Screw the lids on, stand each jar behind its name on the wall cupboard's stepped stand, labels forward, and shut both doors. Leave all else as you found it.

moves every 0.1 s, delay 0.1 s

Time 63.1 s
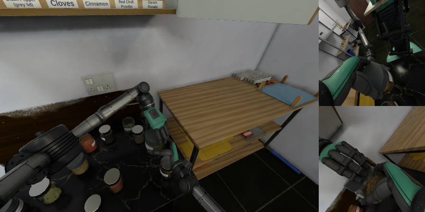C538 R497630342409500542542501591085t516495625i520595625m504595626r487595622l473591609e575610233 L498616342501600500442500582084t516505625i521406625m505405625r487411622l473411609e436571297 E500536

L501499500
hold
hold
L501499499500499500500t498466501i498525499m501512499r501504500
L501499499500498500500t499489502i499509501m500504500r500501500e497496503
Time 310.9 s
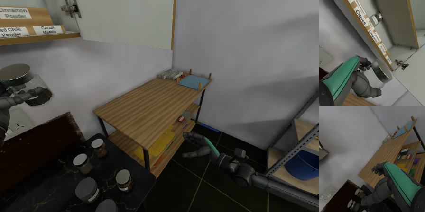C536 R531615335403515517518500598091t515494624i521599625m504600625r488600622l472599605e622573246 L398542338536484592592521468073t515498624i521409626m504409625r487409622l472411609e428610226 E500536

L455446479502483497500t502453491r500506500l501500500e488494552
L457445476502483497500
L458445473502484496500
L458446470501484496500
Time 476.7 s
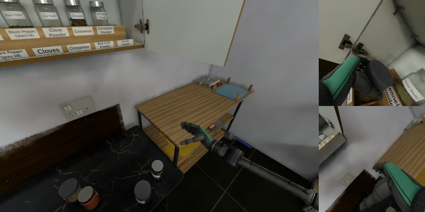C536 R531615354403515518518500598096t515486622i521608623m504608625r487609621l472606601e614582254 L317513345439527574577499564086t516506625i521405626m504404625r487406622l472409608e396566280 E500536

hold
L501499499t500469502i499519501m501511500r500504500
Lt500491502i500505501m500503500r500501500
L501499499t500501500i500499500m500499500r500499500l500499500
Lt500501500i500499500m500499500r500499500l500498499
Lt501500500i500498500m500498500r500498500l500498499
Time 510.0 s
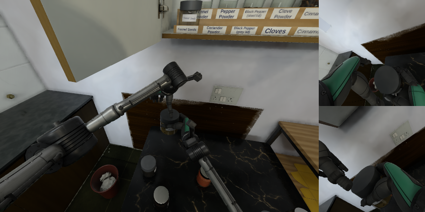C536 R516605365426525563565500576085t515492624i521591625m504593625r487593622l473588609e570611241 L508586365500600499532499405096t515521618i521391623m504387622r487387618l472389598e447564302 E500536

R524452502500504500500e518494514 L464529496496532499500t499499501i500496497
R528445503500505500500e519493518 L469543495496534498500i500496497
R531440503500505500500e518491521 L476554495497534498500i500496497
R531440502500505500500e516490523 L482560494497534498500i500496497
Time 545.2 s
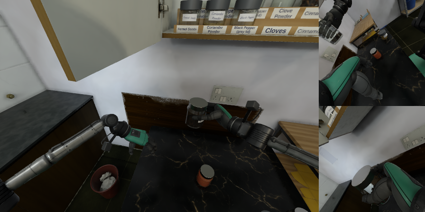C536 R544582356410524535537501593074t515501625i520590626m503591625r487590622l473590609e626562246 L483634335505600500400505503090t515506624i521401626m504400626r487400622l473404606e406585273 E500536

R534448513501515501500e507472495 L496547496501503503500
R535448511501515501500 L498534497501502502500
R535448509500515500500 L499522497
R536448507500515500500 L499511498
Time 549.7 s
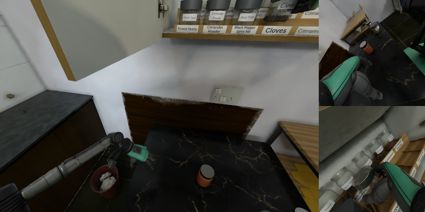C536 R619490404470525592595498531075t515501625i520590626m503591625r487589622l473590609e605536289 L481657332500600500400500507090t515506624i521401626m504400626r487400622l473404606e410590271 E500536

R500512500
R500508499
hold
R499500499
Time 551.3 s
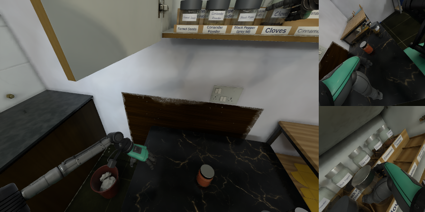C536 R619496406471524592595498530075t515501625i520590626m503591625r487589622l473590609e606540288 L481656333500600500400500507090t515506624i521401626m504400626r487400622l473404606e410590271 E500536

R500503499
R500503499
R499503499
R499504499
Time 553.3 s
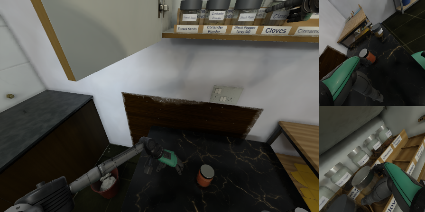C536 R619497404471524593595497530091t515494625i520600626m503599626r488599622l473597606e608542286 L519662328500600499400500508096t515511623i521396625m504396626r487395622l472397603e435596278 E500536

R507492466r500501500 L536503494
R505492459 L523502496
R500497455499499500500e525506467 L511501498
R494505454498498501500e526505461
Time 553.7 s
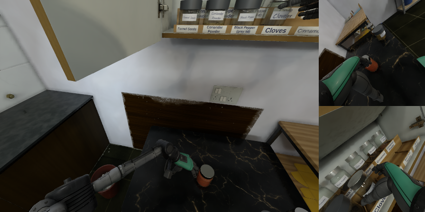C536 R622494391471524593595497530092t515494625i520601626m504600626r488601622l473600605e614545278 L535664326500600499400500508096t515511623i521396625m504396626r487395622l472397603e448596280 E500536

R488519458497498503500
R483531464496497504500t500499500
R479544475494496504500
R478552484494495504500
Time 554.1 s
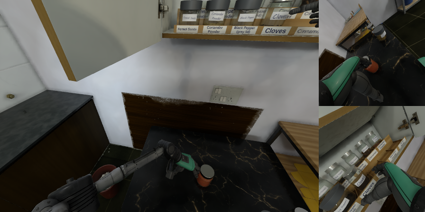C536 R618501374469526591595502532092t515494625i520601626m504600626r488601622l473600605e625547261 L536664326500600500400500508096t515511623i521396625m504396626r487395622l472397603e449596280 E500536

R480558495494493503500e512488460
R483560503495492503500e509481465
R489562510497490502500e504482476
R492562513499489502500
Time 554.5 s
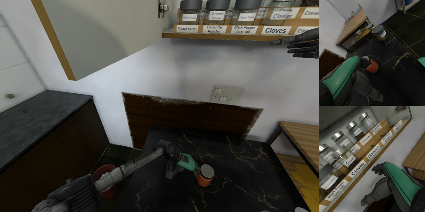C536 R609524370460531586592509539093t515493625i520601626m504600626r488601622l473600605e630543245 L536664326500600500400500508096t515511623i521396625m504396626r487395622l472397603e449596280 E500536

R497564514501488502500
R500563513503487501500
R504564510505487501500
R505564506506487501500
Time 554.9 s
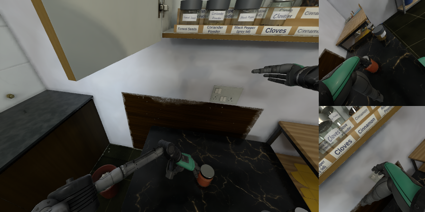C536 R607550375445529579583510554093t515493625i520601626m504600626r488601622l473600605e630541241 L536664326500600500400500508096t515511623i521396625m504396626r487395622l472397603e449596280 E500536

R506565500507487501500
R506563494508487500500
R507558489507489500500
R507548488507492501500
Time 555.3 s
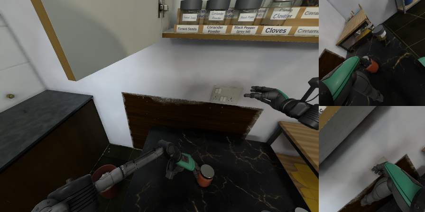C536 R608576375431520569571505570093t515493625i520601626m504600626r488601622l473600605e629552241 L536664326500600500400500508096t515511623i521396625m504396626r487395622l472397603e449596280 E500536

R504534490505495501500
R502522493503497500500
R500509497502498500500
R500503499
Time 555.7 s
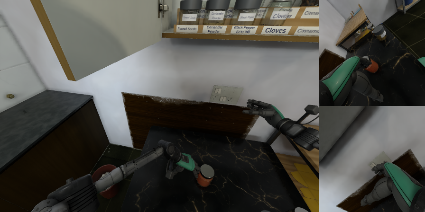C536 R610591370425515564565500576093t515493625i520601626m504600626r488601622l473600605e625566240 L536664326500600500400500508096t515511623i521396625m504396626r487395622l472397603e449596280 E500536

hold
hold
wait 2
R499500501
hold
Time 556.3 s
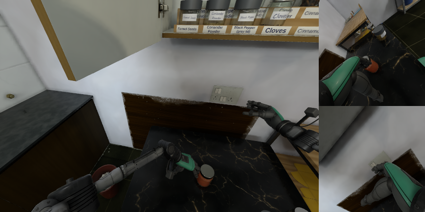C536 R610592370424514564564500577093t515493625i520601626m504600626r488601622l473600605e625566240 L536664326500600500400500508096t515511623i521396625m504396626r487395622l472397603e449596280 E500536

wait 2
R500499500 B500499499
B500494497
B500488493
B500481488
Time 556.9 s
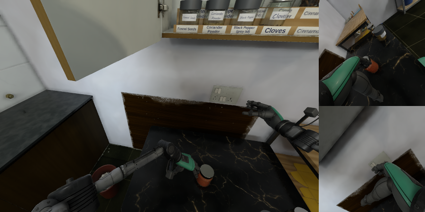C536 R610592370424514564564500577093t515493625i520601626m504600626r488601622l473600605e626567240 L537664326501600500400501508096t515511623i521396625m504396626r487395622l472397603e450596280 E500536

B499475484
B499468481
B499463478
B499459475
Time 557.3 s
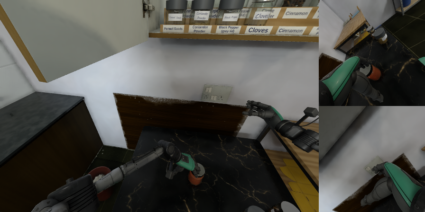C536 R610592370424514564564500577093t515493625i520601626m504600626r488601622l473600605e626567240 L536664325501600500400501508096t515511623i521396625m504396626r487395622l472397603e449596279 E500536

B499455472
B499451470
B498449469
B498447468
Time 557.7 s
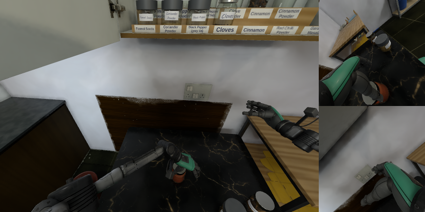C536 R610592370424514564564500577093t515493625i520601626m504600626r488601622l473600605e626567240 L537664325500600500400501508096t515511623i521396625m504396626r487395622l472397603e450596280 E500536

B498445467
B498445466
B498446466
B498447467
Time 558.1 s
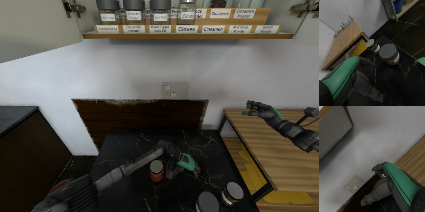C536 R610592370424514564564500577093t515493625i520601626m504600626r488601622l473600605e625566240 L536664326500600500400500508096t515511623i521396625m504396626r487395622l472397603e449596280 E500536

B499449469
B499452471
B499456473
B498460476
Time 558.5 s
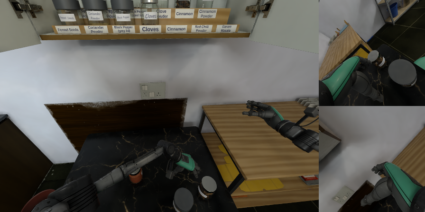C536 R610593370424514564564500577093t515493625i520601626m504600626r488601622l473600605e627566239 L536664326500600500400500508096t515511623i521396625m504396626r487395622l472397603e451596280 E500536

B499465479
B499471482
B500477485
B500483489
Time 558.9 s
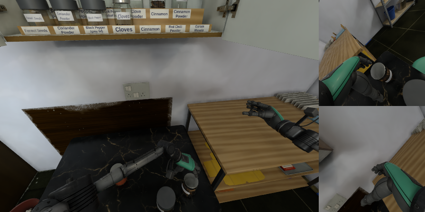C536 R610593370424514564564500577093t515493625i520601626m504600626r488601622l473600605e624566240 L536664326500600500400500508096t515511623i521396625m504396626r487395622l472397603e448596280 E500535

B500489494
hold
hold
hold
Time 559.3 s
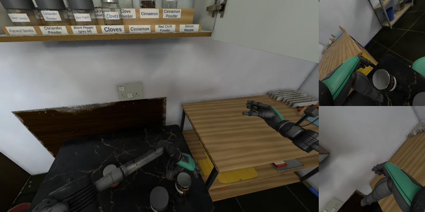C536 R610593370424514564564500577093t515493625i520601626m504600626r488601622l473600605e624566240 L536664325500600500400500508096t515511623i521396625m504396626r487395622l472397603e448596280 E500536

hold
hold
hold
L501505499
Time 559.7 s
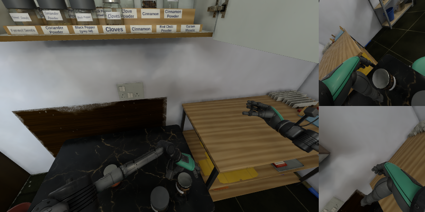C536 R610592370424514564564500577093t515493625i520601626m504600626r488601622l473600605e626567240 L536664326500600500400500508096t515511623i521396625m504396626r487395622l472397603e449596280 E500536

L501510497
L501519496
L501525497
L501527498
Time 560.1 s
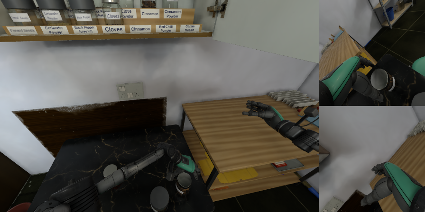C536 R610592370424514564564500577093t515493625i520601626m504600626r488601622l473600605e625567240 L537668325500600500400500508096t515511623i521396625m504396626r487395622l472397603e451597279 E500536

L501523498
L501516499
L500509500e504497502
hold
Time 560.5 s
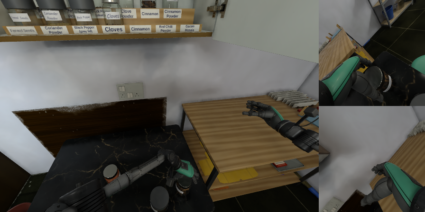C536 R610592370424514564564500577093t515493625i520601626m504600626r488601622l473600605e625567240 L537678324500600500400500508096t515511623i521396625m504396626r487395622l472397603e456597277 E500536

hold
hold
hold
L500500500t500492501i500503501m500505500r500504499l500504502
Lt500486501i500509501m500510500r500510499l500508504
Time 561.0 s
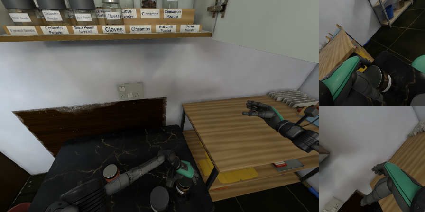C536 R610592370424514564564500577093t515493625i520601626m504600626r488601622l473600605e625567240 L537678324500600500400500508096t515511623i521396625m504396626r487395622l472397603e456597278 E500536

Lt500487501i500513501m500511500r500511500l500508504
Lt500489500i500511500m500511500r500512500l500503502
Lt500490500i500509500m500512500r500513500l501505502
Lt500502500i500509500m500512500r500512500l501510502
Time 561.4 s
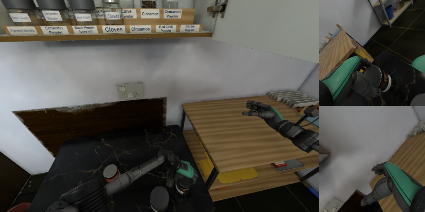C536 R610592370424514564564500577093t515493625i520601626m504600626r488601622l473600605e625567240 L537679324500600500400500508075t515497625i521408626m504406626r487406622l472405607e456597278 E500536

Lt500492500i500501500m500501500r500501500l500505502
Lt501471497i500508500m500502499
Lt503453490i500515499m500506498
Lt503453489i500522498m500512498
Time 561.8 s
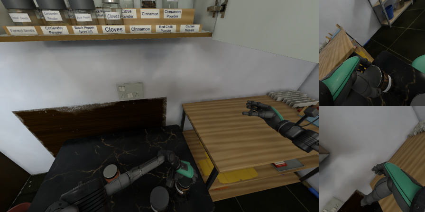C536 R610592370424514564564500577093t515493625i520601626m504600626r488601622l473600605e625567240 L537679324500600500400500508067t515494625i521411626m504411626r487415622l472411609e456597278 E500536

Lt504456488i499528497m500519497r500501500l500502500
Li499530497m501521497r500504500l500504500
Lm501520497
Lt503456488r501506500
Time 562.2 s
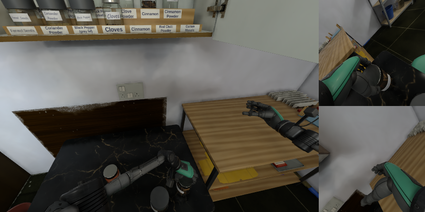C536 R610592370424514564564500577093t515493625i520601626m504600626r488601622l473600605e625567240 L537679324500600500400500508065t515490625i521410625m504409625r487415622l473414610e456597278 E500536

hold
R497501498t500494498i501505498m500507499r500507499l499505497 L500496500
R491503495500499500500t500493498i501507498m500508499r500508499l500505497 L500491500
R482508489500497500500r500506499 L500481500
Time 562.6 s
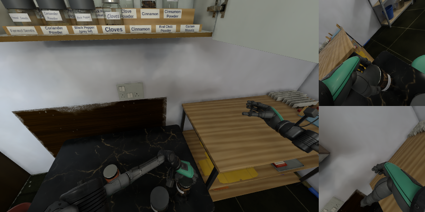C536 R609593370424514564564500577096t515490624i521604625m504604625r487605621l472601604e625567240 L537678324500600500400500508065t516490625i522410626m504410625r488417622l472416609e456597278 E500536

R472513482500495500500l499504498 L500470500
R462517475500494500500l499504498 L499459500500499500500
R454519469501493500500 L499451501500498500500
R451521465501493500500 L498447502500494500500
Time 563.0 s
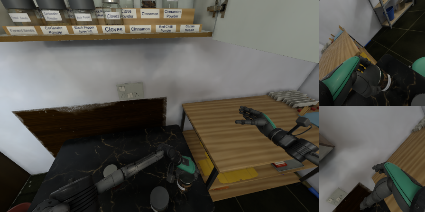C536 R597598362420514558559500581096t515486622i521608623m504608625r487609621l472605602e624570234 L537665324500600500400500507065t516490625i522410626m504410625r488417622l472416609e450596279 E500536

R450521464500493499500 L495446504500489500500
R450521464499493499500 L492449506500482500500
R450520464499493499500 L489453508500476501500
R449521465499494499500 L487460510499471500500
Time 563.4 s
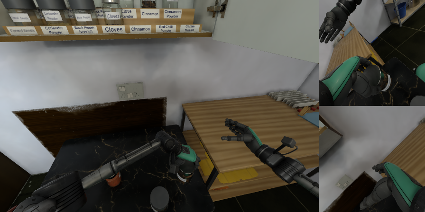C536 R576607347415515551551499586096t515486622i521608623m504608625r487609621l472605602e620577224 L534644326500600501401500488065t516490625i522410626m504410625r488417622l472416609e440595281 E500536

R448521468499495498500 L485466511500468500500
R448523472498495498500 L485472510500466500500
R447524476498496498500 L485475510500466500500
R448525481498497498500 L484478510500466500500t502456488i498528497m501518497r500505499
